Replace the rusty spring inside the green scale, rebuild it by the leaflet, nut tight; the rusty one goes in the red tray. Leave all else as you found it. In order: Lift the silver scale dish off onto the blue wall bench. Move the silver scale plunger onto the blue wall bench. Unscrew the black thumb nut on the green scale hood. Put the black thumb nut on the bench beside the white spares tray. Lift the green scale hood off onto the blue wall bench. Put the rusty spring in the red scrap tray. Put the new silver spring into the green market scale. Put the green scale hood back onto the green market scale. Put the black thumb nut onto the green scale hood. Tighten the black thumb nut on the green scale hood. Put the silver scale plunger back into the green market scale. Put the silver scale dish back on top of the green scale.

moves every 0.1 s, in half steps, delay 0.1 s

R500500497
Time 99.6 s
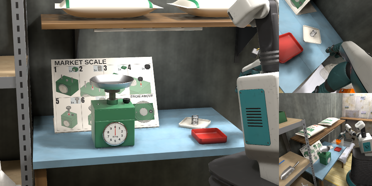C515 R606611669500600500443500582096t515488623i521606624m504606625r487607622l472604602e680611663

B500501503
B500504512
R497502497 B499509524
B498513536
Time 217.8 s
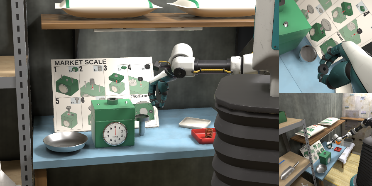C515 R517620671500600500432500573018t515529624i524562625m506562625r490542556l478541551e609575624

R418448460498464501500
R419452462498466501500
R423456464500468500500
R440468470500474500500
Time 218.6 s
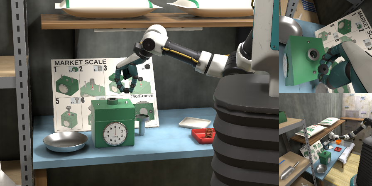C515 R491605658500600499410500544018t515529624i524562625m506562625r490543555l478542551e586579619

hold
hold
R503502503
R503510503
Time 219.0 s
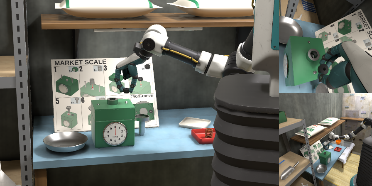C515 R491605658500600499410500544018t515529624i524562625m506562625r490543555l478542551e586579619

R503524503
R505534503
R504536502
R504532502
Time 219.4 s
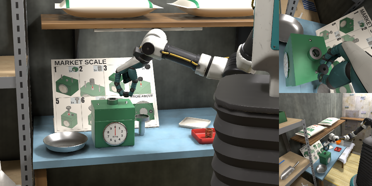C515 R491611659500600499410500544018t515529624i524562625m506562625r490543555l478542551e586581617

R504524502
R504514502
R504508502
hold
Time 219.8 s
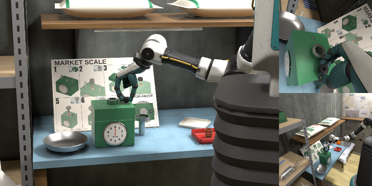C515 R491614658500600499410500544018t515529624i524561625m506562625r490543555l478542551e586581616

R503504503502500499500
hold
R504504502500500500500
R504504502498512501500
R503504503500534500500
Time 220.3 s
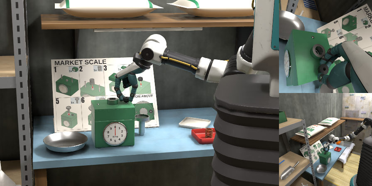C515 R491614658500600500410500544018t515529624i524561625m506562625r490543555l478542551e586582615

R504504502500562500500
R504504502500588500500
R504506502500602500500
R504506502502606499500
